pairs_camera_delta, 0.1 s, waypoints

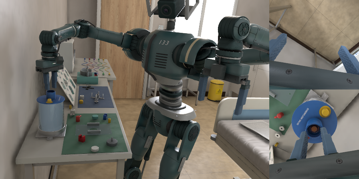R -370 -15 1028, -8 95 30, -50 23 -84, 28. L 241 39 667, -8 95 29, 60 28 -75, 110. Base. Camera 544, 8 -95 -30

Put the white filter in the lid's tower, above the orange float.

R: position x=+12 y=-9 z=-10 rotation rx=+0.0 ry=+0.0 rz=-0.2 | L: position x=-1 y=-1 z=+0 rotation rx=+0.4 ry=+0.5 rz=+0.1 | base forward=+0 left=+0 turn_left=+0.0
